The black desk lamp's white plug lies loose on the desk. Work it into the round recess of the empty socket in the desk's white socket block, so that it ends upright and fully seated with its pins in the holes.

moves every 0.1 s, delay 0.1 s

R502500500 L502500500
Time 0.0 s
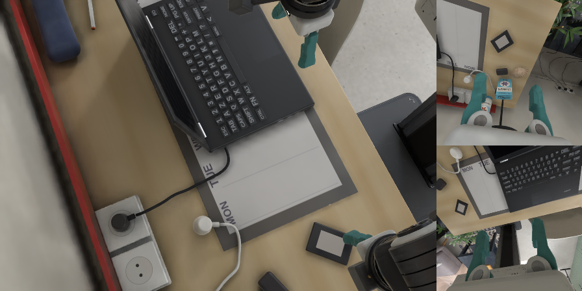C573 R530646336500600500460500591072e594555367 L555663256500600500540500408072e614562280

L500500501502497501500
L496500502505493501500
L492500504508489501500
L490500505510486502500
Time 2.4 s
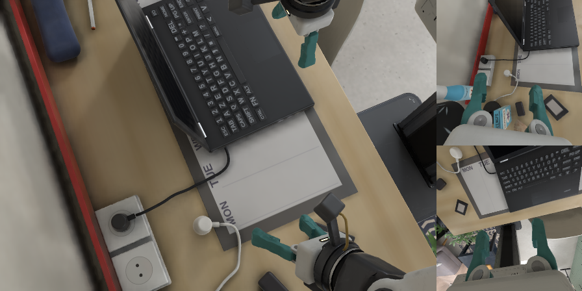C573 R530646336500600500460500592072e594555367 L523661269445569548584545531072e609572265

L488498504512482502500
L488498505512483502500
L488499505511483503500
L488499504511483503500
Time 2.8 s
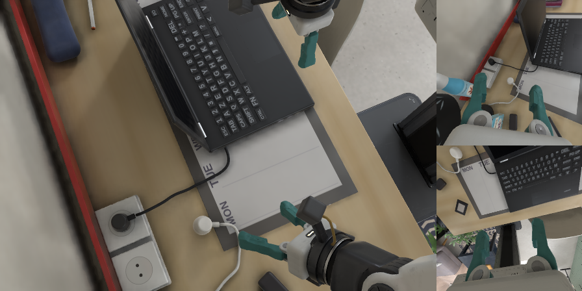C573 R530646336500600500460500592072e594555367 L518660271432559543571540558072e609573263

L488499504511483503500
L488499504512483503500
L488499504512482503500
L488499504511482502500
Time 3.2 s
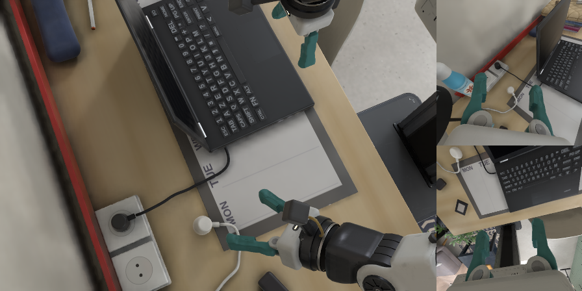C573 R530646336500600500460500592072e594555367 L511659273419549533551529581072e608575260

L488498505511483502500
L488498504511483503500
L488498504511483503500
L488499503511483503500
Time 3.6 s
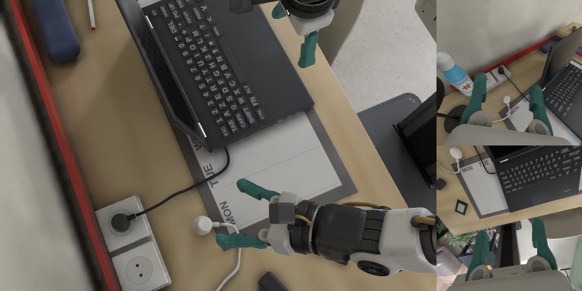C573 R530646336500600500460500592072e594555367 L505659274412542520529516594072e604577263

L489499503510484502500
L492499503509486502500
L495499502506491502500
L499500500502496501500
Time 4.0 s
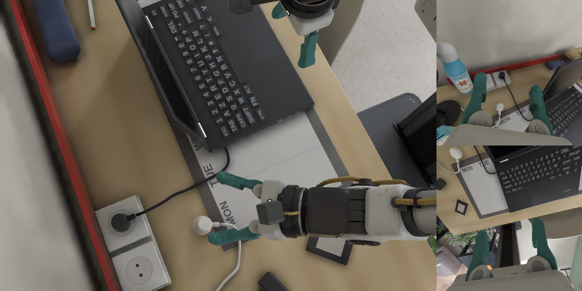C573 R530646336500600500460500592072e594555367 L501658276408538508510504599072e601577268

hold
hold
L502499500
L502500500
R502503500e491506497 L502503500e494509503
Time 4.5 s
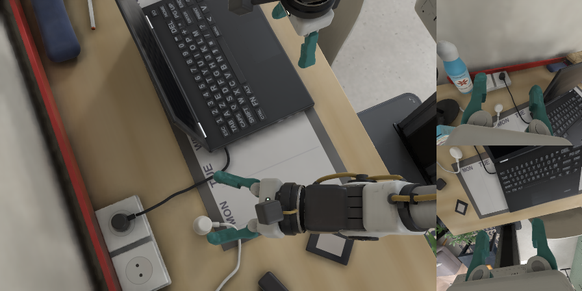C573 R530646336500600500460500592072e594555367 L500658276408538507510504599072e600577268

R502509499e491512497 L502508499e494514503
R502515499e491518498 L502514499e494520502
R502520499e490522498 L502520499e494526501
R502525499e489525497 L502525499e492530500
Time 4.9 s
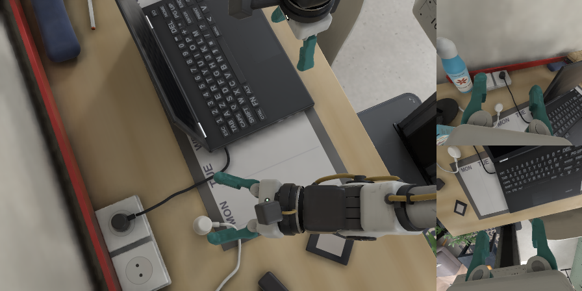C573 R530650336500600500460500591072e594561367 L501663276408538507510504599072e600583268

R502527499e489526497 L502527499e492531500
R502525500e490526497 L502526499e493530501
R502523500e491525498 L502523500e494529501
R502522499e491525498 L502521500e494528501
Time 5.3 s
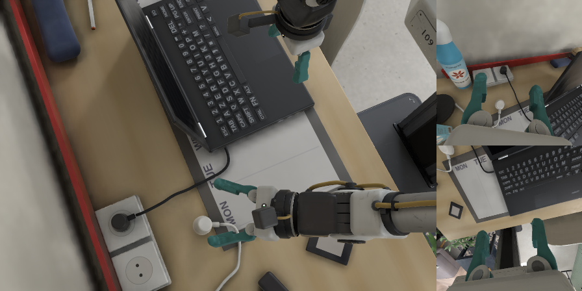C573 R530660336500600500460500592072e593568367 L501672276408538507510504599072e600590268

R502522499e491525497 L502522499e494528501
R501521499e492525498 L501522499e494527502
R501521499e492525498 L501521499e495527502
R502522500e492526498 L502522500e495528501
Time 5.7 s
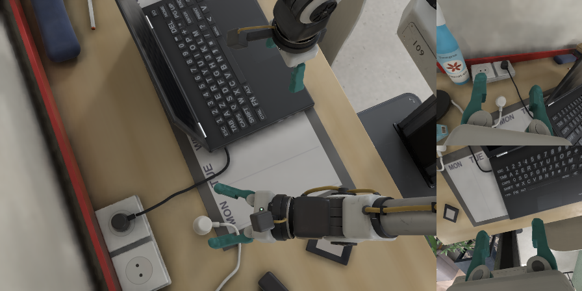C573 R530670336500600500460500592072e593579367 L500682276408538507510504599072e599602268

R502522500e492526498 L502522500e495528501
R502523499e491525498 L502523499e494529501
R502523499e491525498 L502523499e494528501
R502522499e491524498 L502522499e494528501
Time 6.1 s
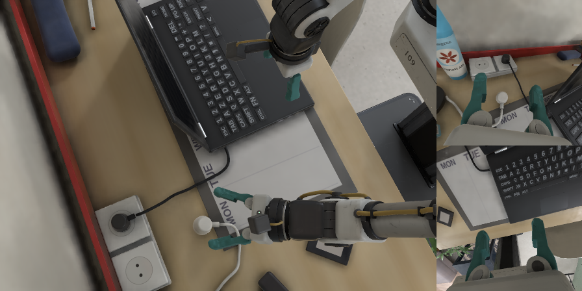C573 R530679336500600500460500591072e593589367 L501692276408538507510504599072e599611268

R501521500e492524498 L501521500e495527501
R501521500e492525498 L501521500e495527501
R502522499e492525498 L502521499e495527501
R502519499e493524498 L502519499e496525501
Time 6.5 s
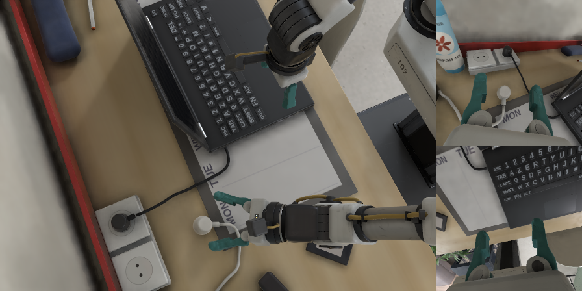C573 R530688336500600500460500592072e593598367 L500701276408538507510504599072e599620268

R502515500e495523499 L502515499e498523502
R501508500e494516499 L501509500
hold
hold
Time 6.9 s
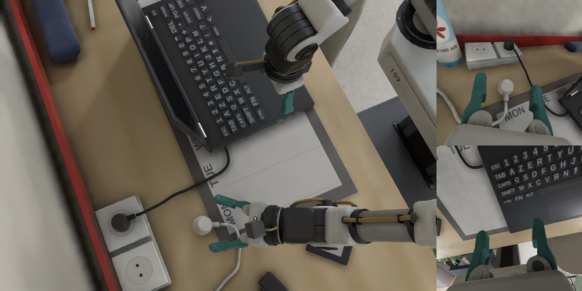C573 R530693336500600500460500592072e594603367 L500706276408538507510504599072e600625269

R502501499 L502500499
hold
hold
L496509500501500500486
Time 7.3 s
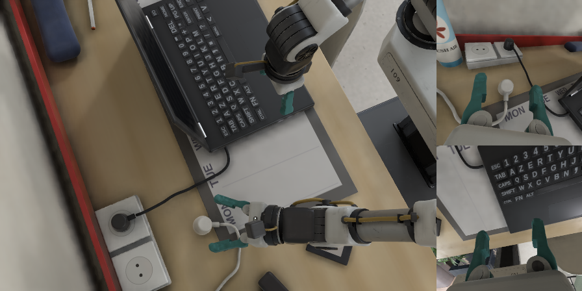C573 R530693336500600500460500592072e594603367 L501706276408538507510504599072e600625269

L490518500
L488524500
L490523500
L494519500
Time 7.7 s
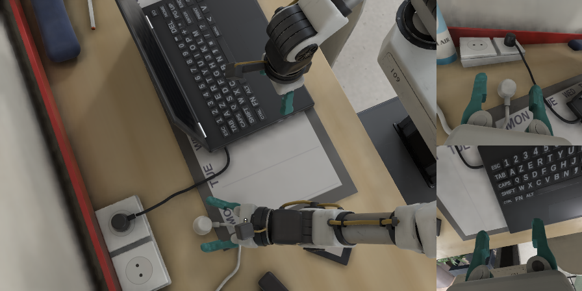C573 R530693336500600500460500592072e594603367 L496713276408538508510503599064e596630268

L497514500
hold
L501503499
hold
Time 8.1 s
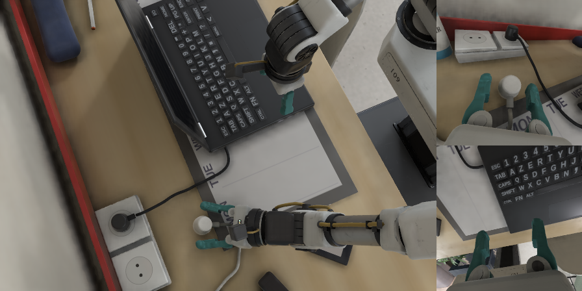C573 R530693336500600500460500592072e594603367 L494718276408538508510503599058e593635267

L501500499501499500460
L501500500501499500460
L501500500500500500460
hold
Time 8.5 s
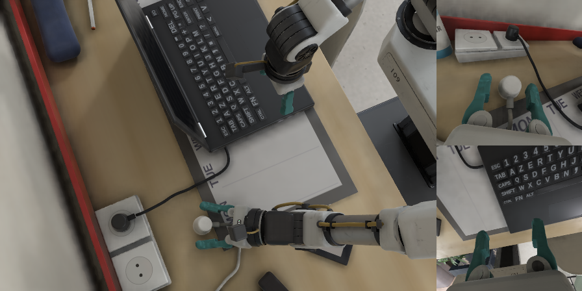C573 R530693336500600500460500592072e594603367 L494718276408538507509503600054e593636268

L502499499500500501460
L502499499500500501490
L502500499500500500490
L502500500500500500490
hold
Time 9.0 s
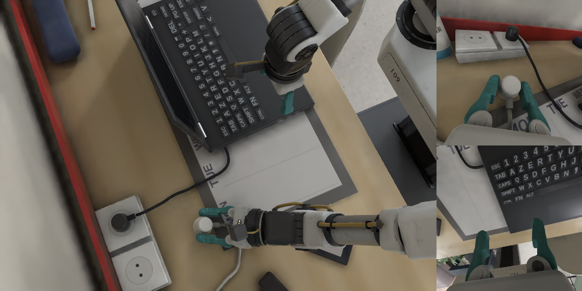C573 R530693336500600500460500592072e594603367 L494718276408538507509503600032e593636268

hold
L501500499
hold
hold
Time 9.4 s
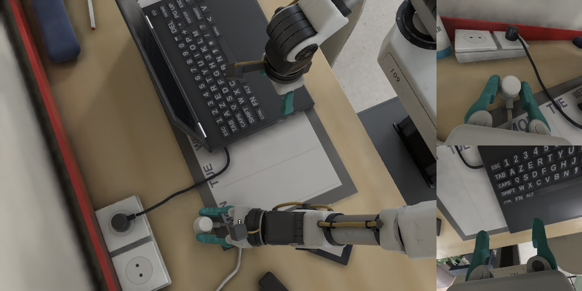C573 R530693336500600500460500592072e594603367 L494718276408538507509503600032e592636268

hold
hold
hold
L503499499
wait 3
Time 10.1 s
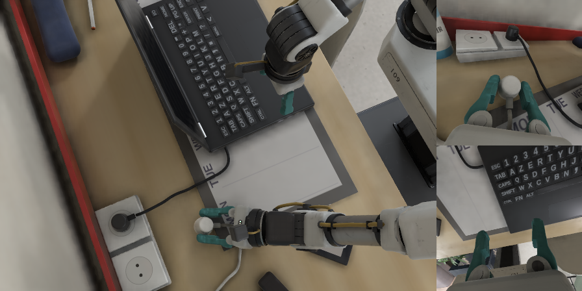C573 R530693336500600500460500592072e594603367 L495717276408538507509503600032e593635267

L500490498501498499500
L497480496501495497500
L487471488501491494500e497485532
L476468480502488492500e491491542
L464471474502487492500e486506534
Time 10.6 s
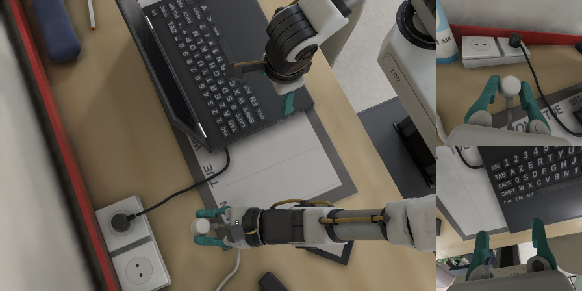C573 R530693336500600500460500592072e594603367 L491709273410543501501501600031e593629276

L459482469502486491500e479524519
L457494467502486491500
L459501469501487492500
L470507476501489494500e477560494
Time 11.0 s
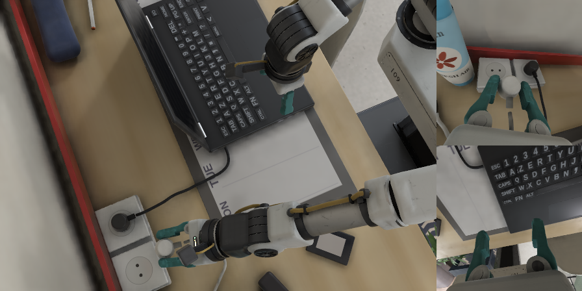C573 R530693336500600500460500592072e594603367 L473704261417555486483499598031e586641279

L483508483501492496500
L495505487500495498500
hold
L504500499
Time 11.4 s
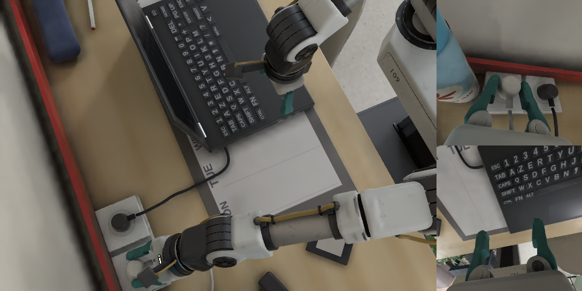C573 R530693336500600500460500592072e594603367 L465706254422560479474499596031e582652277

hold
hold
L503503502499500501500
L503505503
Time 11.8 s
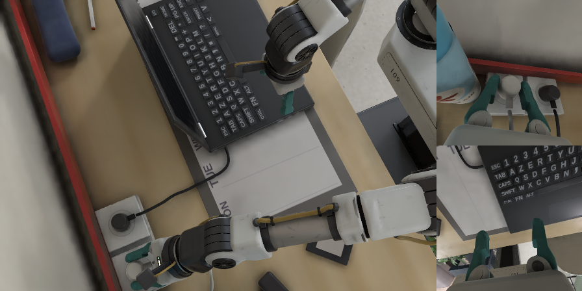C573 R530693336500600500460500592072e594603367 L465706254422559479473499596031e582652277

L503506503
L504505501
L505505500
L505504500e499515498
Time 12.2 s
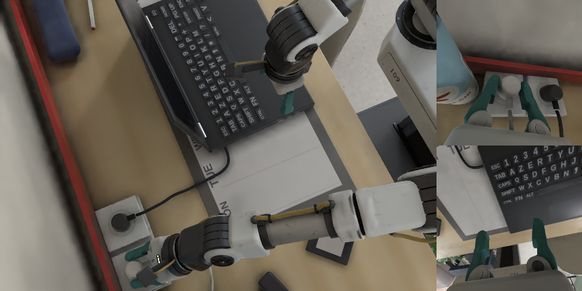C573 R530693336500600500460500592072e594603367 L465708255422559478473500596031e581654278

L505504501e498516497
L505505501
hold
hold
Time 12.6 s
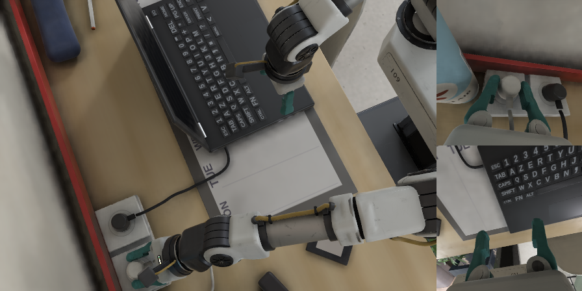C573 R530693336500600500460500592072e594603367 L465710254422559478473500596031e582655277

hold
L504506501
L504510501
L504513501
L504514501
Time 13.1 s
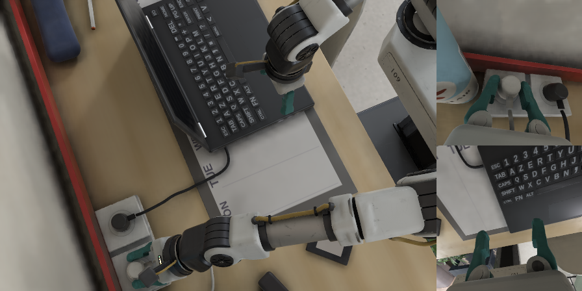C573 R530693336500600500460500592072e594603367 L465712254422559478473500596031e581657277

L505514501
L505516501
L505517501
L504516501
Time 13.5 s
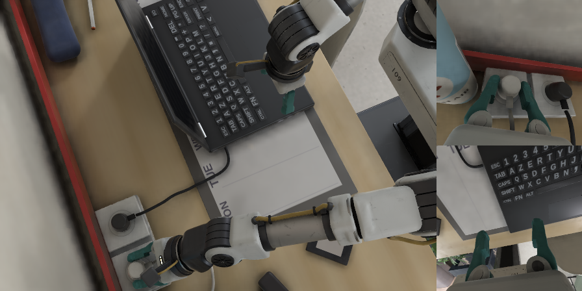C573 R530693336500600500460500592072e593603367 L465714254421557478473500596031e581659277

L504514501
hold
L504509501
L504504501
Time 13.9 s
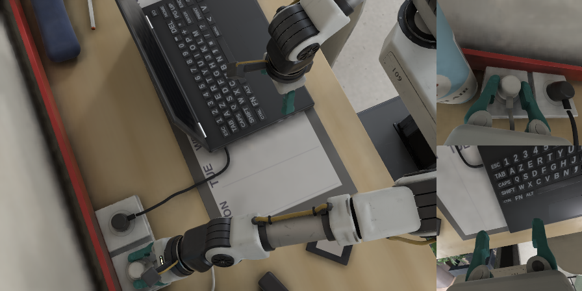C573 R530693336500600500460500592072e593603367 L465714254421557478473500596031e581659277

L504501501
L504499501
L504498501
hold
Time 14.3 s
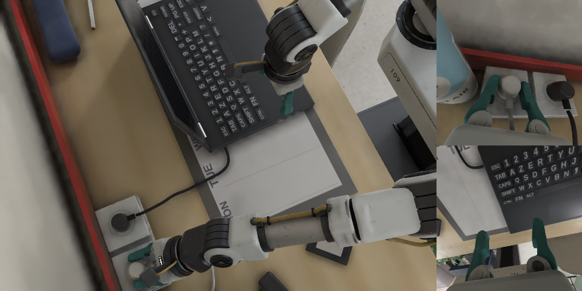C573 R530693336500600500460500592072e594603367 L465714254422559478473500596031e581658277

hold
L504498501500500501523
hold
hold
hold
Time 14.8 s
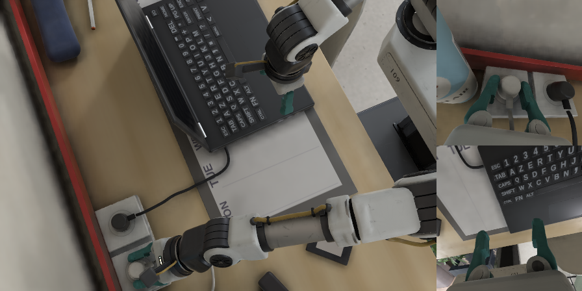C573 R530693336500600500460500592072e594603367 L465714254422559478473500596031e581658277

hold
L505500501500500500500
L509495503
L516486505
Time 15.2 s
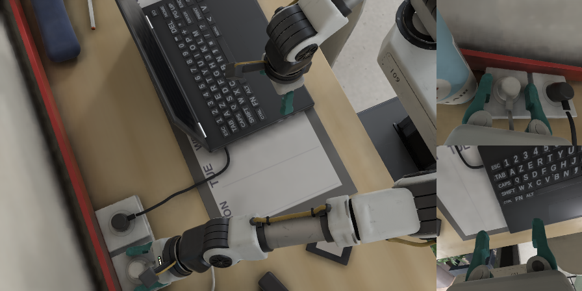C573 R530693336500600500460500592072e594603367 L465713254422559478473500596055e581658277

L525474509
L533464511
L535463510
L531469508
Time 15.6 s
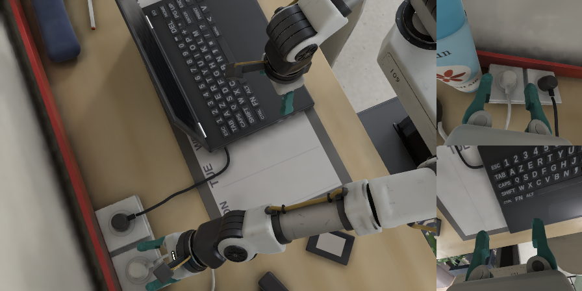C573 R530693336500600500460500592072e594603367 L474702257422558478473499596055e588635283

L521481505
L510492503
hold
hold
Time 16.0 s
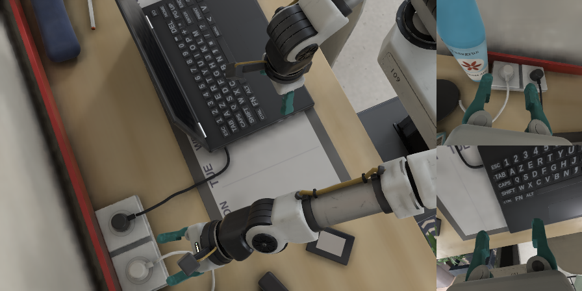C573 R530693336500600500460500592072e594603367 L481695259422559478473500596055e592628284

hold
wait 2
L503501501
L503501502
hold
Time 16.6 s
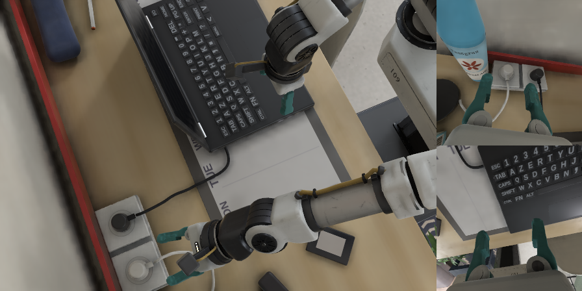C573 R530693336500600500460500592072e594603367 L481695259422559478473500596055e592628284

hold
hold
hold
hold
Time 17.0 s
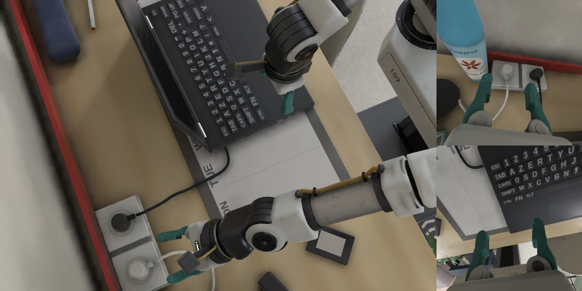C573 R530693336500600500460500592072e594603367 L481695259422559478473500596055e592628285

hold
hold
hold
hold
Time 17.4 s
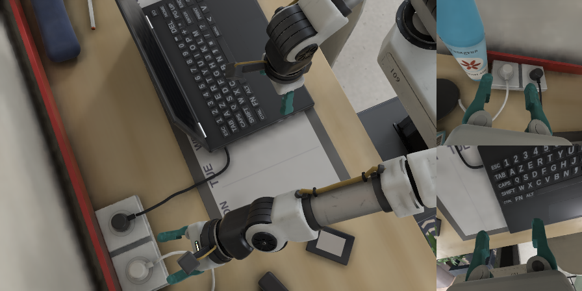C573 R530693336500600500460500592072e594603367 L481695259422559478473500596055e592628285

done
